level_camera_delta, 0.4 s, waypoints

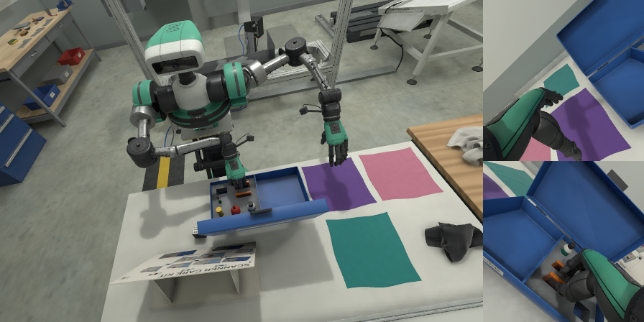R -117 839 534, 1 100 -1, 26 -2 -96, 4, tips 15 36 124, 21 55 126, 4 54 125, -13 51 122, -28 51 109. L 248 733 578, 0 100 0, -13 0 99, 96, tips 15 12 123, 21 -106 124, 4 -106 125, -13 -107 122, -28 -104 102. Base. Camera 1781, -11 78 61, 99 14 0

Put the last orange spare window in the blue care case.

R500511500500499501496t500511497i499493498m500498500r500498499l500500500 L500500500501500500500 B500500500
